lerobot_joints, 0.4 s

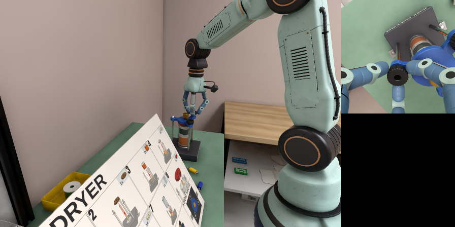R joints 37 2 111 7 60 -72, 311 -232 173, 0 0 -100, 86 52 0, 27, tips 0 -22 146, 19 10 146, -18 11 146. Torso joints 223. Base. Camera 203 543 448, 24 -91 -35, -96 -27 3
{"j1.pos": 37.4, "j2.pos": 1.8, "j3.pos": 111.0, "j4.pos": 7.0, "j5.pos": 59.6, "j6.pos": -71.7, "grip.pos": 19, "thumb_x.pos": 0.0, "thumb_y.pos": -22.4, "thumb_z.pos": 145.6, "index_x.pos": 19.3, "index_y.pos": 9.6, "index_z.pos": 145.8, "middle_x.pos": -18.2, "middle_y.pos": 10.9, "middle_z.pos": 146.3, "t1.pos": 223.0, "forward.pos": 0.0, "left.pos": 0.0, "turn_left.pos": 0.0}

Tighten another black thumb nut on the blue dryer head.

{"j1.pos": 37.6, "j2.pos": 1.4, "j3.pos": 110.1, "j4.pos": 7.0, "j5.pos": 60.9, "j6.pos": -71.9, "grip.pos": 22, "thumb_x.pos": 0.0, "thumb_y.pos": -22.7, "thumb_z.pos": 146.6, "index_x.pos": 20.6, "index_y.pos": 11.8, "index_z.pos": 146.8, "middle_x.pos": -20.3, "middle_y.pos": 12.1, "middle_z.pos": 146.3, "t1.pos": 223.0, "forward.pos": -0.1, "left.pos": -0.2, "turn_left.pos": 0.0}
